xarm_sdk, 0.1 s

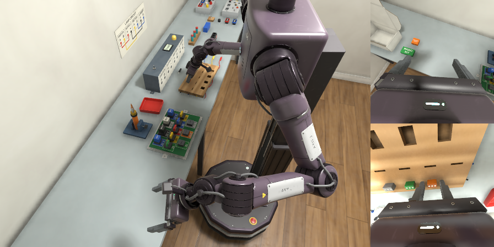R 345 -468 39, 28 -10 -96, 34 94 0, 39. L 397 455 322, 75 2 -66, 4 -100 1, 110. Base. Camera 269 721 1051, 6 -63 -77, -100 -6 -3
right.set_servo_cartesian([344.8, -468.0, 39.3, 180.0, 17.1, 160.0])
right.set_gripper_position(299)
left.set_servo_cartesian([396.9, 454.6, 322.4, 179.5, -48.4, 2.4])
left.set_gripper_position(850)
base.move(0.0, 0.0, 0.0)

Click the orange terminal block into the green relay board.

right.set_servo_cartesian([344.6, -467.8, 36.8, 180.0, 17.0, 160.0])
left.set_servo_cartesian([396.8, 455.0, 322.3, 179.4, -48.5, 2.5])
base.move(-0.2, -0.1, 0.0)
